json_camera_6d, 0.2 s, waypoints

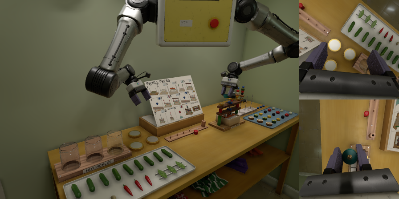R 487 -34 1192, -35 93 -7, -72 -22 66, 34. L -36 1 1016, 52 85 -6, -50 25 -83, 94. Base. Camera 594, 0 -95 -31
{"right": {"position": [0.487, -0.034, 1.192], "rotation": [-0.601, -0.281, -0.748, -0.719, -0.219, 0.660], "gripper": 0.034}, "left": {"position": [-0.036, 0.001, 1.016], "rotation": [0.689, -0.465, -0.556, -0.503, 0.246, -0.828], "gripper": 0.094}, "base": [0.000, 0.000, 0.000]}

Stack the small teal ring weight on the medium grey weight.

{"right": {"position": [0.506, -0.071, 1.212], "rotation": [-0.500, -0.256, -0.828, -0.816, -0.183, 0.549], "gripper": 0.000}, "left": {"position": [-0.036, 0.002, 1.016], "rotation": [0.680, -0.463, -0.569, -0.513, 0.253, -0.820], "gripper": 0.094}, "base": [0.000, 0.000, 0.000]}
